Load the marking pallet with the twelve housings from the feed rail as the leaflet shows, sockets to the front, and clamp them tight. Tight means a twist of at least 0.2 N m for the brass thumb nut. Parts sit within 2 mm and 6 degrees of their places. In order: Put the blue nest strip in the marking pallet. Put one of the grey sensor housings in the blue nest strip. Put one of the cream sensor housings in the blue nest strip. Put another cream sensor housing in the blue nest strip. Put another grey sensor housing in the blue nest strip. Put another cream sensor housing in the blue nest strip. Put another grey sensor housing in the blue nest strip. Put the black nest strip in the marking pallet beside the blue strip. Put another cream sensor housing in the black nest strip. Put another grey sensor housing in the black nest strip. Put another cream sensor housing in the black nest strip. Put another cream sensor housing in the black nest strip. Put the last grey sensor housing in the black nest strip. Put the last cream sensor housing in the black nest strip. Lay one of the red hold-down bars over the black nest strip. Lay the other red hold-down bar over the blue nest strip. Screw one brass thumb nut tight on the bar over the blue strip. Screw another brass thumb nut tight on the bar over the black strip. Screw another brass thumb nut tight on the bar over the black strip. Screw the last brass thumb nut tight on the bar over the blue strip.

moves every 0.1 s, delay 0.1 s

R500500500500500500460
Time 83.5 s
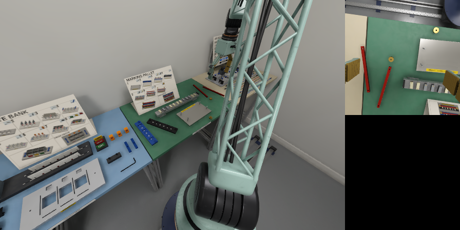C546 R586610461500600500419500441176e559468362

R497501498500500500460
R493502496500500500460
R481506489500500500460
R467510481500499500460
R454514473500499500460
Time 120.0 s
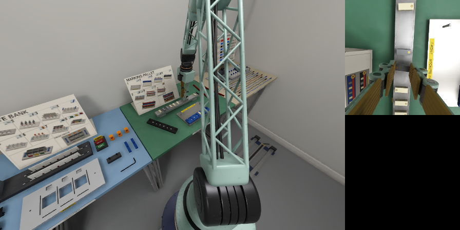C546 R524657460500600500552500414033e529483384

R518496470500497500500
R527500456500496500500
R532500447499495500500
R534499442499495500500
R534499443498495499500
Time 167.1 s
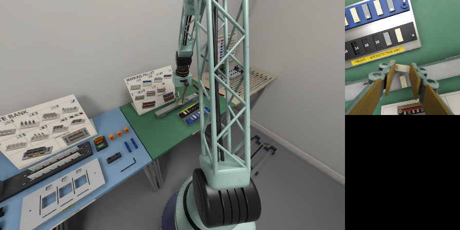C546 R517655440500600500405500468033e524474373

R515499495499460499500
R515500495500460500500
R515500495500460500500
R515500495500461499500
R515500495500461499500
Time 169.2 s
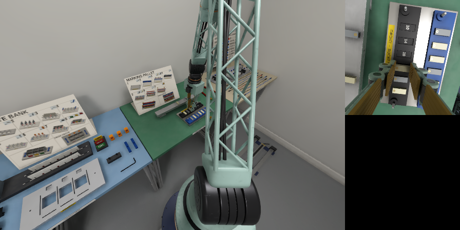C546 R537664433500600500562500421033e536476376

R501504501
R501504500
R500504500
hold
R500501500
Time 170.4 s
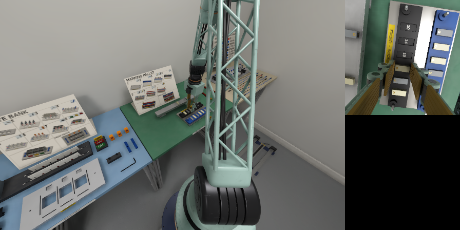C546 R537666434500600500563500422043e537478378

R500497500
R500493500
R499486501
R496477502
R487475509500501500500
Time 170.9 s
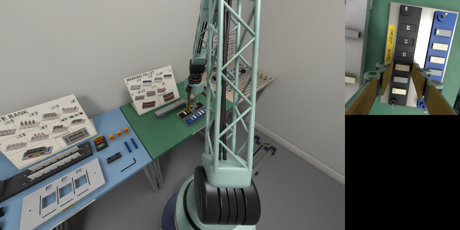C546 R537664434500600500563500422045e536476376

R473481518500502500500
R459492527499504500500
R450498532499504500500
R452501531500504500500
R462504525
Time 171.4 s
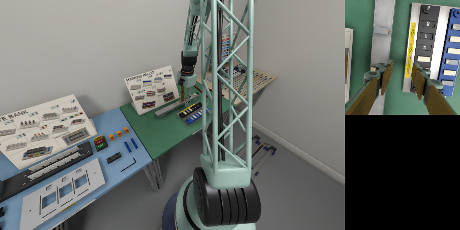C546 R522655444501600500559499419045e527475375

R477507515501502502500
R490512507501501502500
R498514502
R500512500
R500508500
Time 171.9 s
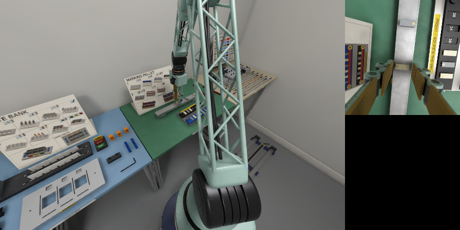C546 R511660451501600499556499417045e520481381

R500504500
hold
hold
R500500500500500500481
hold
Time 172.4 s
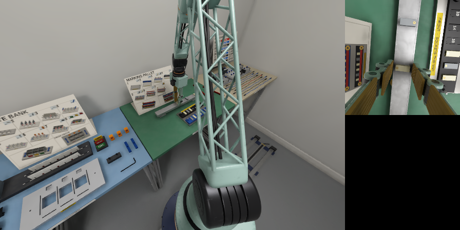C546 R511662451500600500556500417045e520482382

hold
hold
hold
hold
R500499500
R500495500500500500504
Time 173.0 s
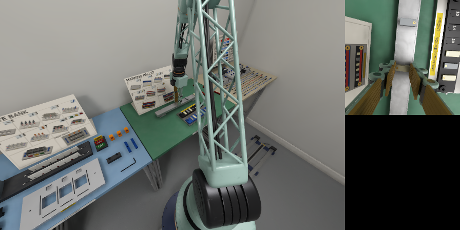C546 R511662451500600500556500417033e520482382

R501490499
R502485499
R505484498
R518489493500499500500
R533495487500497500500
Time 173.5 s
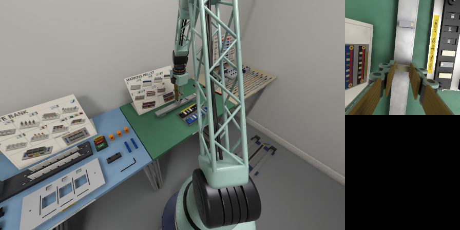C546 R512657451500600500556500417033e521479378

R548500481500496501500
R556500478499497500500
R555501479499497499500
R546503482499497498500
R529512489
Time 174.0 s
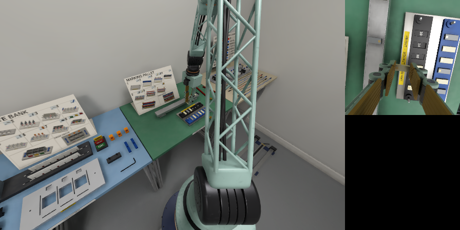C546 R535655442498600501561502421033e536474373

R514519495
R503522499499500498500
R500518500
R500509500
R500504500
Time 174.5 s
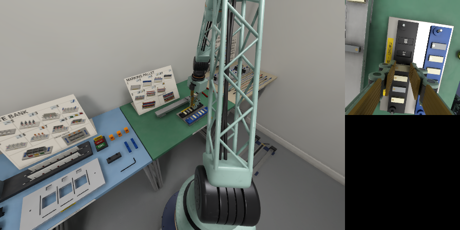C546 R543663438500600499562500422033e540478378

hold
hold
R500501500
R500502500
R500503500500501500500
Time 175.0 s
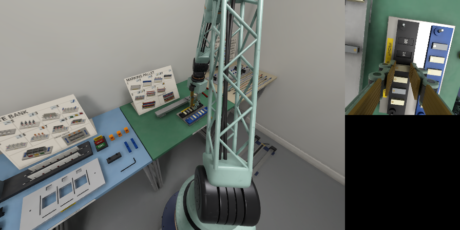C546 R543665438500600500562500422033e540478378

R500504500
R500504500
hold
hold
hold
R500501500500500500512
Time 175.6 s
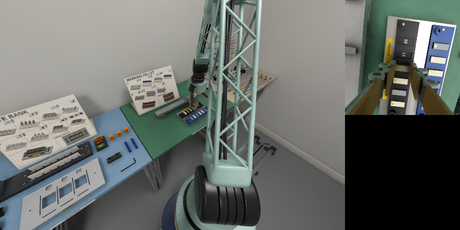C546 R543666438500600500562500421033e540479379

hold
hold
hold
R500497500
R500493500
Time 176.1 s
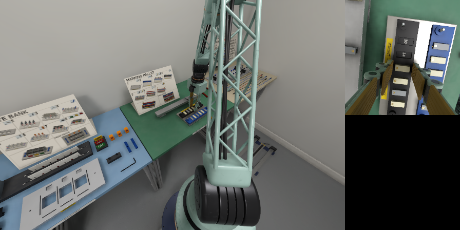C546 R543666438500600500562500421045e540480380

R499485502
R498476504
R494476514
R487483530
R480493546500501500500
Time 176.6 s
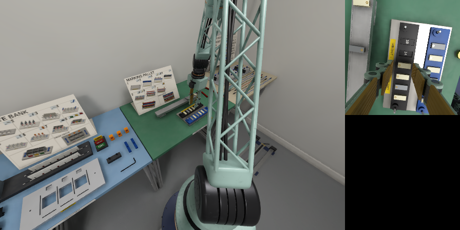C546 R542658441500600500562500421045e539475375

R476498554500502500500
R479501549
R484505537
R491509521
R496512508
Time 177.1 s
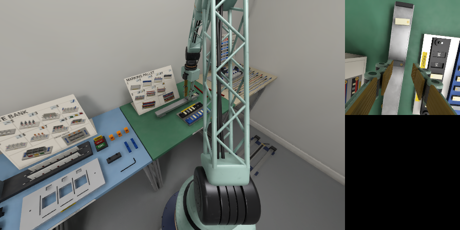C546 R532656463501600498560498420045e533485385

R499512502
R500508500
hold
R500502500
hold
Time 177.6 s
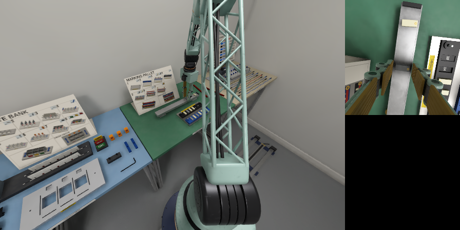C546 R531661466500600500560500420045e533487388

hold
hold
R500500500500501500481
hold
R500500500500500500500
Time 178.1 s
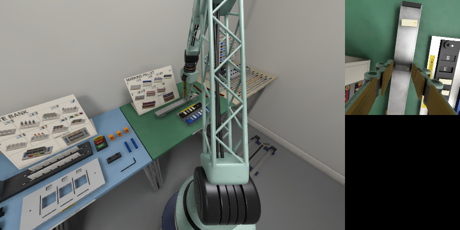C546 R531661466500600500560500420043e533487388

hold
hold
hold
R500497500
R500493500500500500504
R500488500
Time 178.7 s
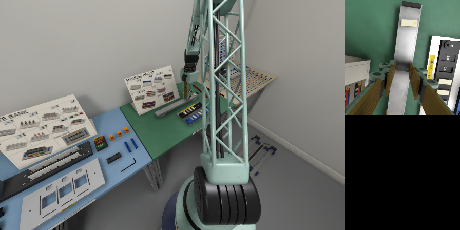C546 R531661466500600500560500420033e533487387

R501486500500502500500
R502488498499509500500
R504495495499519500500
R506500493500530500500
R508501490500538500500
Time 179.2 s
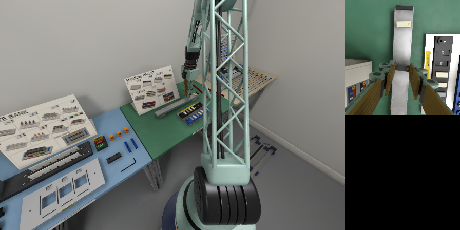C546 R532655465500600500548500413033e533484384

R509499489500542500500
R509499490500542500500
R509499489499543500500
R509500489499543500500
R509501489499543500500
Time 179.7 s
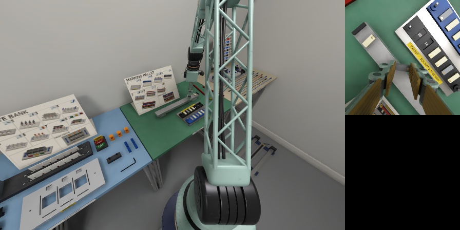C546 R537655459500600501477501403033e536481382

R509501489499543500500
R509500489499543500500
R509499489500543499500
R508500489500543499500
R508500489500544500500
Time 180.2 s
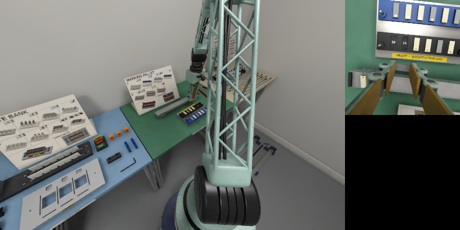C546 R541655454499600500419500441033e539479379

R509500490499543500500
R509500489499543500500
R509500489499544500500
R509500489499544500500
R509500489500543500500
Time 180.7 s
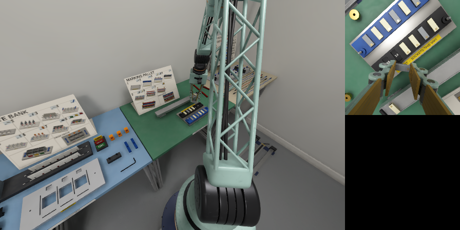C546 R546655448500600500403500525033e542477376

R508501490500540499500
R507505493500531499500
R504511495499519500500
R502518498499509500500
R500519499
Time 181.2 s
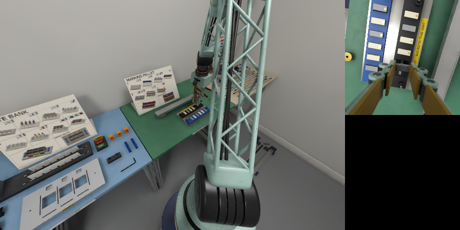C546 R550658444500600500435500576033e544477376

R500514500
R500506500
R500500500501500500500
hold
hold
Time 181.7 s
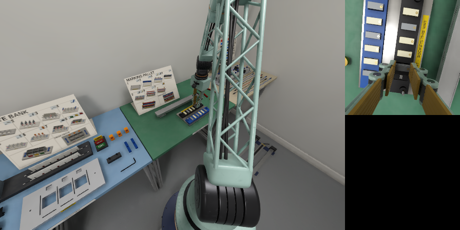C546 R550663444500600500437500578033e544480380

R500500500
R500501500
R500503500
R499505500
R500507500
R500506500
